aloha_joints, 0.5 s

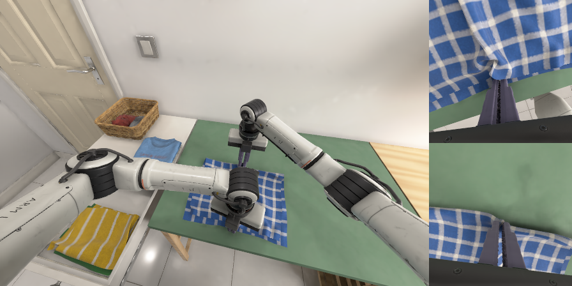R joints 56 13 -51 70 -134 101 53, 550 -115 820, 2 -1 -100, -22 -98 0, 7. L joints 67 4 -94 100 -114 88 73, 314 -57 794, -1 0 -100, -41 -91 0, 2. Torso joints 369. Base. Head 0 45. Camera 151 0 1341, 71 0 -71, 0 -100 0
[1.161, 0.067, -1.646, 1.737, -1.984, 1.544, 1.274, 0.02, 0.969, 0.223, -0.891, 1.216, -2.333, 1.763, 0.919, 0.06, 0.369, 0.000, 0.000, 0.000, 0.001, 0.787]

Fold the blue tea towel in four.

[1.168, 0.066, -1.640, 1.743, -1.974, 1.552, 1.270, 0.00, 0.969, 0.223, -0.891, 1.217, -2.334, 1.763, 0.919, 0.04, 0.369, 0.000, 0.000, 0.000, 0.001, 0.786]
